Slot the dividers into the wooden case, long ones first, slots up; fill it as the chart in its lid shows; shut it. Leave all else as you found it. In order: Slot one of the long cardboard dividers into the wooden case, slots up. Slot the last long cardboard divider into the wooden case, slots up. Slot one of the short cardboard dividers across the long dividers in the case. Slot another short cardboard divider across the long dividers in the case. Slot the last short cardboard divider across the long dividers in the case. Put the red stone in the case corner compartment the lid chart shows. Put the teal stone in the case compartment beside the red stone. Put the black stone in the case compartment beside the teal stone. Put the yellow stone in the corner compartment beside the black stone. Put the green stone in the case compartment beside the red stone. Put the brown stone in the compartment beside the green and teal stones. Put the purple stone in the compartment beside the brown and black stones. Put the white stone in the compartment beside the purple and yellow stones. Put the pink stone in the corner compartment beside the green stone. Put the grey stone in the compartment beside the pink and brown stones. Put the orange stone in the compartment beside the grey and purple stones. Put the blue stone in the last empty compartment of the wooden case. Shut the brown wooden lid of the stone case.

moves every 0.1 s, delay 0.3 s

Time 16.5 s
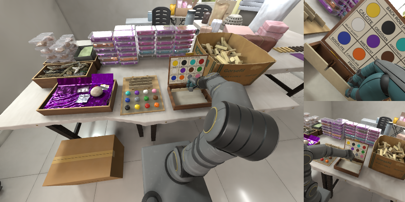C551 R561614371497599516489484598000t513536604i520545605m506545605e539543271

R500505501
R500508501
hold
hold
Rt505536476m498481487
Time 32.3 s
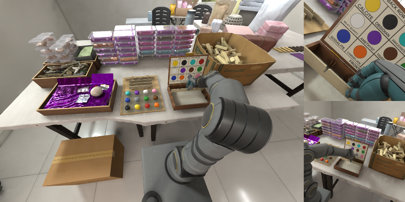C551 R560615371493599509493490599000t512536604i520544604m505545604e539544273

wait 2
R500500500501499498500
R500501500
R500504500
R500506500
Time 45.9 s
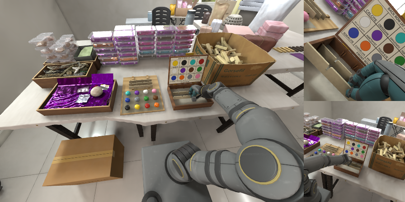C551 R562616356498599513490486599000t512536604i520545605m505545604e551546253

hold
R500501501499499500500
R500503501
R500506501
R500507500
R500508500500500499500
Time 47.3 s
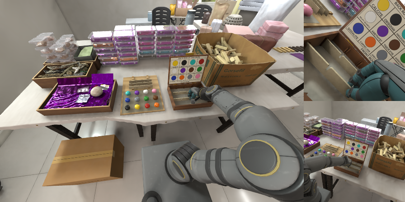C551 R562621356499599513489487599000t512536604i520545605m505545604e552546255

Rt504532480i496483491m498483489
Rt502516493i498492496m499492495
R500500501t500499500i500501500m499500500
Rm500501500
Rt500499500i500501500m501501500
Rt500499500i500502500m501502500
Rt500497500i500504500m500504500
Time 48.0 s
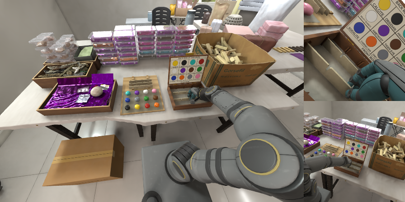C551 R562622356499599513489487599000t512534604i520546605m505546605e552546256

Rt500493500i500505500m500505500
Ri500503500m500503500
Rt501496500
R500499500
R500493500
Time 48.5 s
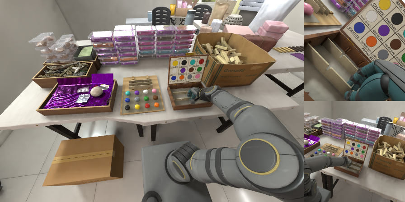C552 R564626353499599513489487599007t512531604i520550605m505550605e554550253

R499484500
R495468502
R487457505
R470461512
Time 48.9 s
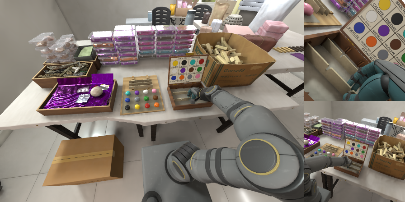C551 R562622356499599513489487599012t513527604i520551605m506552605e552546255

R452473519
R439488525
R433495528
R432499530
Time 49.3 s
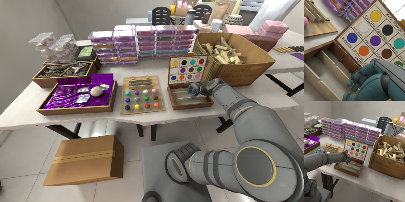C551 R559611357499599513489487599012t513527604i520551605m506552605e549546253

R431500531
R432501532500500501500
R432501533
R434500535
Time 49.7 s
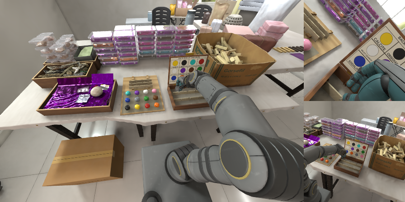C552 R542612362499599512489488599012t513527604i520551605m506552605e544548255

R434500537
R435500538
R435501538
R436500539500501500500
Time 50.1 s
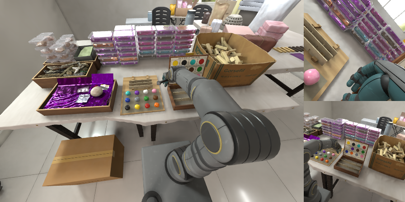C552 R523612371499599512490488599012t513527604i520551605m506552605e538547267

R437501538
R440504537
R446509533
R460515525
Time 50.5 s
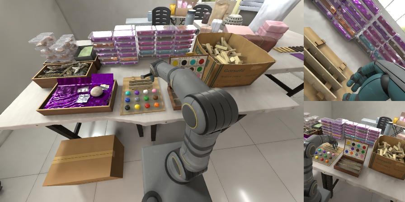C552 R501612384499599512490488599012t513527604i520551605m506552605e531550281

R475519516
R489515508
R496509503
hold
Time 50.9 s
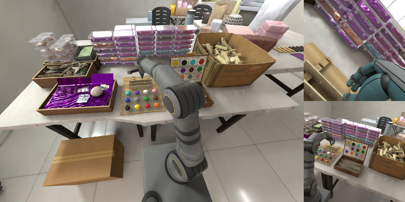C552 R485613394499599511490489599012t513527604i520551605m506552605e522556294

hold
hold
hold
hold
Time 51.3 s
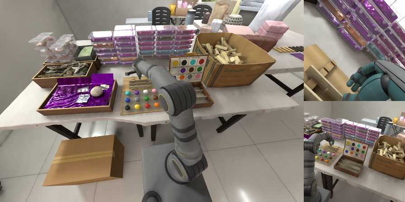C552 R481618396499599512490488599012t513527604i520551605m506552605e520558296

hold
R501507500
R502513501
R502520501
R502520501t500501500i500499500m500498500
R501516500t500504500i500496500m500496500
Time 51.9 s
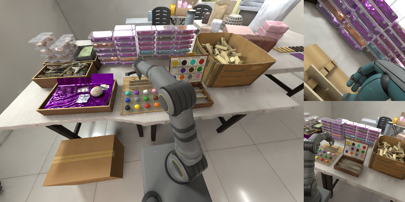C552 R481619396499599512490488599012t513527604i520551605m506552605e520558296

hold
R501505500t500504500i500496500m500496500
Rt500503500i500496500m500496500
Rt500503500i500496500m500496500
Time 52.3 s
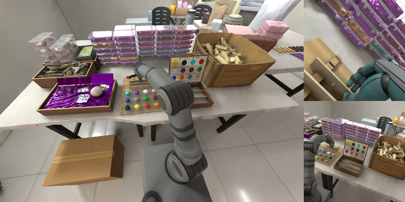C552 R481624397499599512490488599008t513529604i520549605m506549605e519559297

Rt500503500i500496500m500495500
Rt500506498i499497499m499497499
Rt502522490i497490495m499491494
R500499500t505535479i496484491m498484489
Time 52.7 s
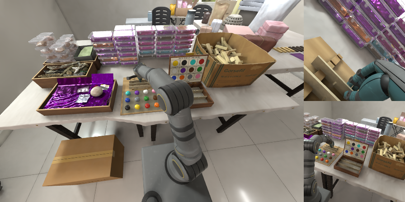C552 R481625397499599512490488599001t513532604i520545605m506545605e519559297

R500492500t506536475i496482490m498482488
R500482500500499501500t506536476i496481490m498481488
R502468498500494501500
R506458494500488500500
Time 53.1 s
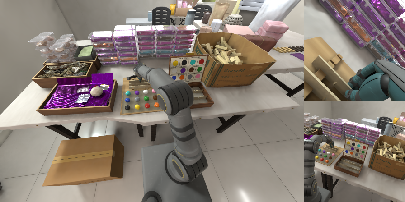C552 R481625397499599512490488599000t513535603i519544605m506544605e519559297

R517459483500482500500i495481489
R528468470500478500500
R538480459500475500500
R543489452500474500500
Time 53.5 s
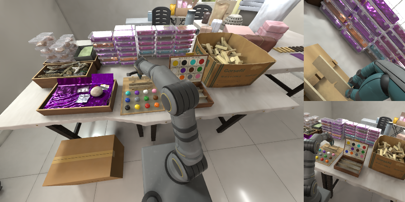C552 R482616396498599512484488598000t513535603i520544605m505544605e522558296

R546496450500474500500
R547499449500474500500
R547500449500474500500
R546499450500473500500
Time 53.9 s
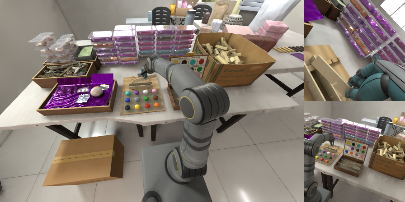C552 R492610384495599511459488591000t513535603i520544605m505544605e533551286

R548499453500473500500
R551498457500473501500
R556499463499474501500
R561499470499474501500
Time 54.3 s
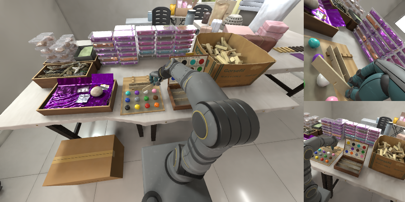C552 R507610368493599509436488576000t513535603i520544605m505544605e536548271

R565499480499474500500
R567499489499473500500
R569499498499473500500
R570500506499474500500
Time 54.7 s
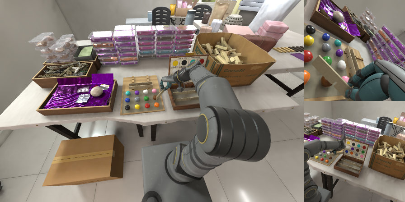C552 R523609357490599507418488556000t513535603i520544605m505544605e536547266

R569500511499474500500
R568500514499474499500
R568500515499474499500
R567501515500475499500
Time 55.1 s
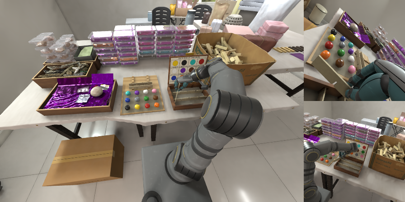C551 R542605359488599504405488530000t513535603i520544605m505544605e541545280

R562503514500478500500
R555507512500482500500
R540513508500488500500
R525517504
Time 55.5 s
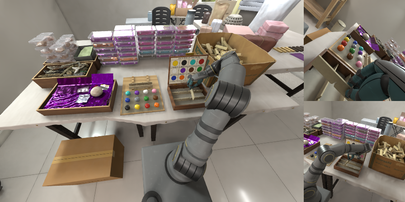C551 R562605363488599500401488503000t513535603i520544605m505544605e552553297

R512515501
hold
R502504500500500499500
hold
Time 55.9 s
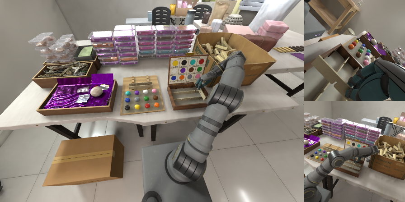C552 R576612365488599499401488490000t513535603i520544605m505544605e562568307

Ri495481489m498481486
hold
hold
R500501500502500502500
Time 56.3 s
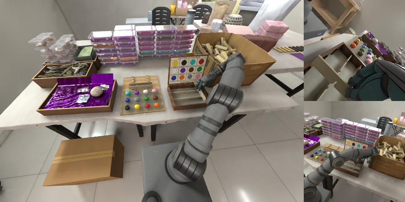C551 R576610365489599499401489489000t513535603i520544605m505544605e562565308

R500502500503499504500
R500506500504499504500
R500508500503499503500
R500508499
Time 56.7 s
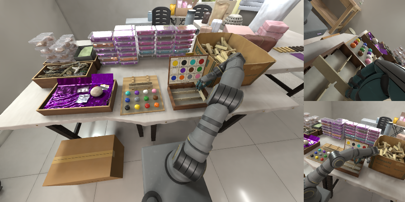C551 R576610365488599499401488489000t513535603i519544605m506544604e562565308

R500505498
R500504499498500500500
R500504501496500500500
R500503502495500500500
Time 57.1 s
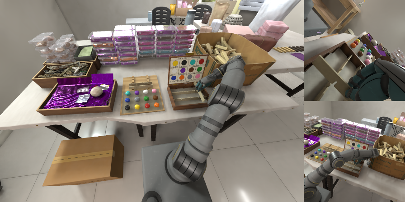C551 R576612365485599502402485488000t513535603i519544605m506544604e563565307

R499502502
hold
hold
R500500500
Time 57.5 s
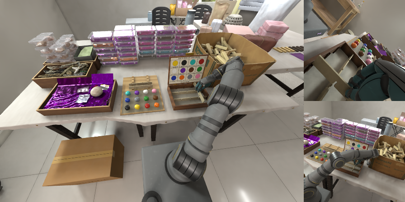C551 R576614365485599499402485488000t513535603i519544605m506544604e564566308

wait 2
R500500500499498499500
R499500501499497498500
R499504501
R499507501499498499500
R500507500
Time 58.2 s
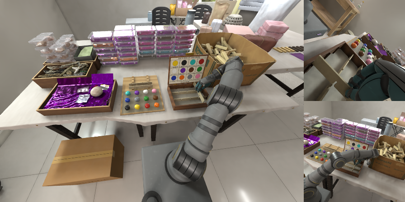C551 R576614365485599498402485489000t513535603i519544605m506544604e564567309

R500505500
hold
Rm498482488
hold
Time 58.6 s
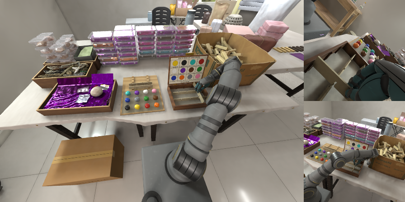C551 R575615365486599496402486486000t513535603i519544605m506543604e564567310

hold
R499500501499500499500
R499500501498499498500
hold
hold
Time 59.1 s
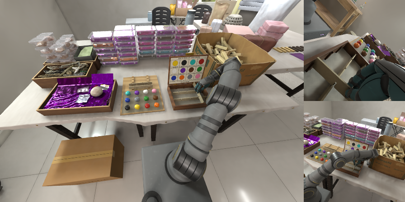C551 R575616365486599496402486486000t513535603i519544605m505544604e564567310

hold
hold
R500500500
hold
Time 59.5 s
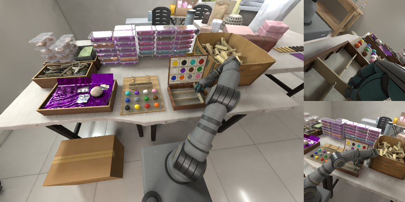C551 R575616365488599495402487485000t513535603i519544605m505543604e563568310

hold
hold
hold
hold
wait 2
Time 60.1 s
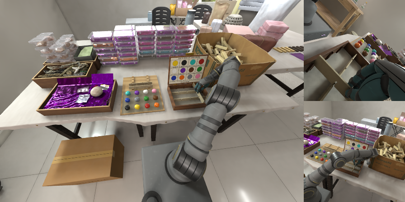C551 R575616365488599495402487485000t513535603i519544605m505544604e563568310

R500501499t505535477
R500503499
R500505500
R500507500
R500508500501500501500
R500508499
R500508499
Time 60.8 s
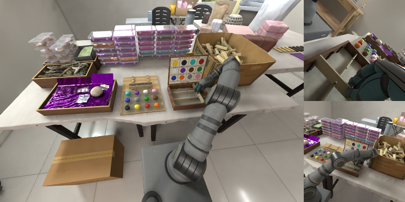C551 R575617365488599494402487485000t513535603i519544605m505544604e563568310

R500499500500500500500
R500498500
hold
hold
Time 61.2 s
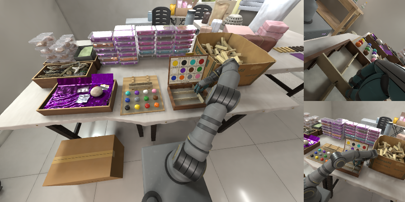C551 R575618365487599495402487485000t512535603i519544605m505544604e563568310

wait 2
R500497499
R500495499
hold
R501496500
hold
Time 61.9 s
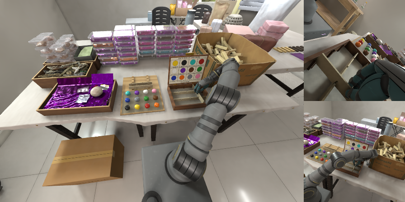C552 R577622362488599495402487486000t512535603i519544605m505544605e565572307

hold
R500498501
hold
hold
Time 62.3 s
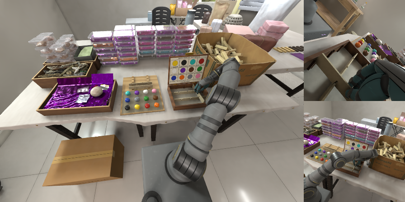C552 R578621362488599495402487486000t513535603i519544605m505544605e565572307

hold
R500499500
R500501500
R500503500
R500505500
R500506499
R500508499
R500509500
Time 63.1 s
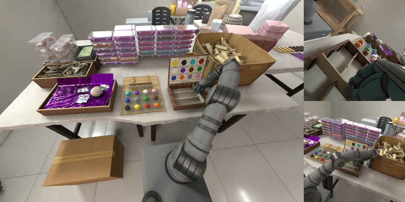C551 R575618365488599495402487485000t513535603i519544605m505544605e563568310

R500511500
R499508500
hold
R500503500
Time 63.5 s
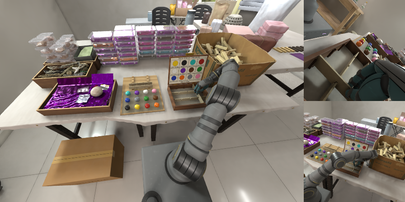C551 R576620365488599495402487485000t512535603i519544605m505544605e564568310

hold
hold
hold
Rt503527485i497485492m499485491
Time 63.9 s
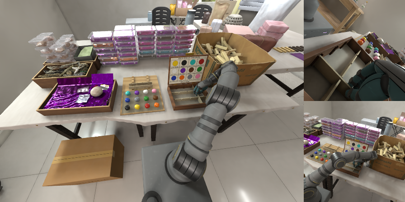C551 R575622365488599495402487485000t512535603i519544605m505544605e564568310

R500499500t501510496i499495498m500495497
Rt500499500i500501500m500501500
Rt500499500i500501500m500501500
Rt500499500i500502500m500502500
Rt500499500i500502500m500502500
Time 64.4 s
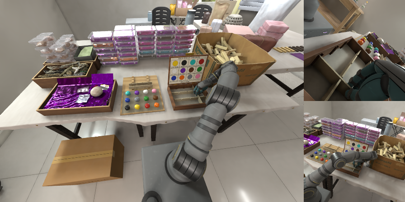C551 R576622365488599495402487485000t513534604i519545605m505544605e564568310

Rt500496500i500505500m500505500
Rt500495500
hold
R499498500i501501500m500502500
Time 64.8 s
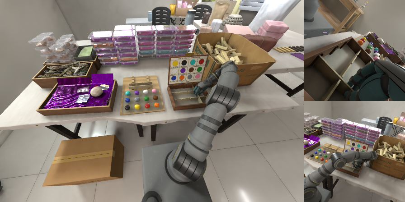C551 R576622365488599495402487485003t513532604i519547605m505547605e564568310

R499491500i501501500
R498481500500501500500
R494467501500507500500
R487459502500514500500t500500501
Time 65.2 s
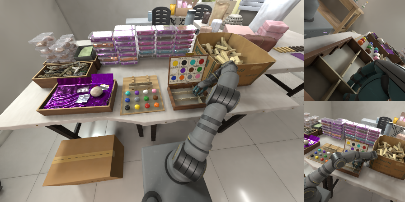C551 R575622365488599495402487485011t512527604i519551605m505551605e564568310

R473463503500520499500
R458474505500524499500
R446486507500526500500
R440494508500527500500
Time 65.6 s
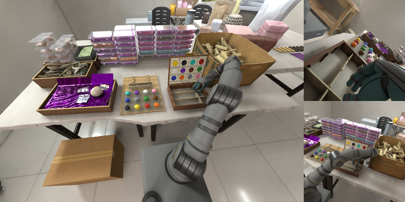C551 R573612365487599496401487493012t512527604i520552605m505552605e562565308

R438498508501527500500
R437499507501527500500
R437500507501527500500
R438500508500527500500
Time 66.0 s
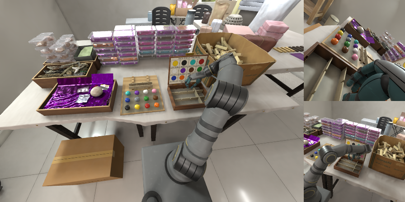C551 R557608368488599499403488520012t512527605i520552605m505552605e554555299

R438500509500527500500
R438500511500527500500
R439500513501527499500
R439500515501527499500
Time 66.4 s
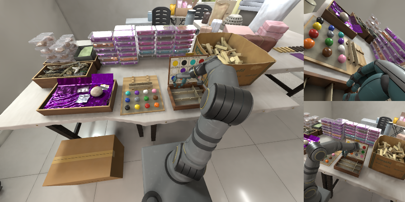C551 R538608370489599503412488547012t512527605i520552605m505552605e544547288

R440499517501527499500
R440499519501527500500
R441499522501527500500
R441500524501527500500
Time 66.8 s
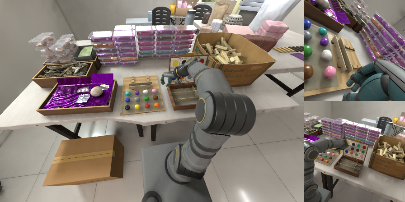C552 R521612371491599506430489570012t512527605i520552605m505552605e539549277

R442499526501527500500
R442499527502527500500
R443502528502527501500
R447507527502526501500
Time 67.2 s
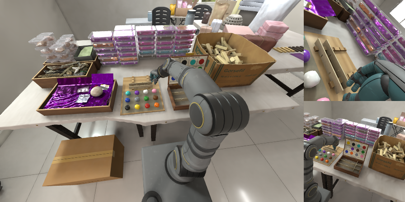C552 R504612378495600508452490587012t512527605i520552605m505552605e536549277

R459513521502523500500
R474518514502518500500
R488515507502512500500
R496510503
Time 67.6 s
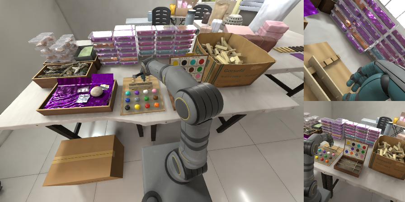C552 R486613386497599510478490597012t512527605i520552605m505552605e530551286

hold
hold
hold
hold
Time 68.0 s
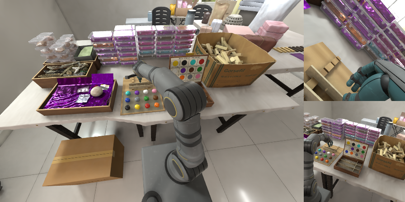C552 R482618389499599512491488599012t512527605i520552605m505552605e523554290

R501506501
R501513501499499500500
R501520501
R501521501t500504500i500498500m500498500
R501517501t500506500i500495500m500495500
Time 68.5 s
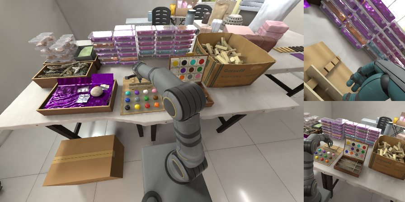C552 R481618389499599512491488599012t512527605i520552605m505552605e523554290

Rt500506500
Rt500506500i500495500m500495500
Rt500505500i500495500m500495500
Rt500501499i500495500m501500500
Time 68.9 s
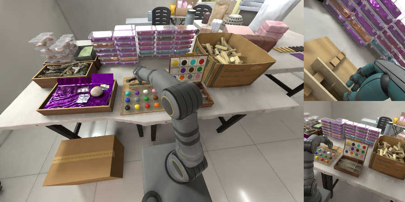C552 R482625389499599511490488599005t513531605i520549605m505549605e522555292

Rt502517493i498493497m500493496
Rt504532482i496487492m499487491
Rt507541472i494481489m498481488
Rt507539473i495481489
